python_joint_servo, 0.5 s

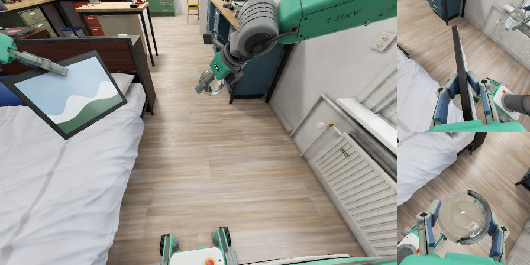R joints 126 30 60 112 86 46 56, 552 -96 230, 49 28 -82, 49 -87 -1, 86. L joints 160 24 -5 105 34 -43 107, 541 318 303, 38 -59 -71, -61 -74 29, 13. Torso joints 221. Base. Camera 123 -8 483, 66 -7 -75, -11 -99 0
right.servo_j([2.191, 0.524, 1.040, 1.947, 1.493, 0.804, 0.976])
right.gripper.move(0.086)
left.servo_j([2.793, 0.417, -0.096, 1.828, 0.595, -0.744, 1.865])
left.gripper.move(0.013)
torso.move(0.221)
base.move(0.000, 0.000, 0.000)

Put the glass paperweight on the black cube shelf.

right.servo_j([2.196, 0.525, 1.042, 1.952, 1.494, 0.806, 0.978])
right.gripper.move(0.076)
left.servo_j([2.797, 0.419, -0.098, 1.831, 0.595, -0.746, 1.864])
left.gripper.move(0.001)
base.move(0.160, 0.006, 0.014)
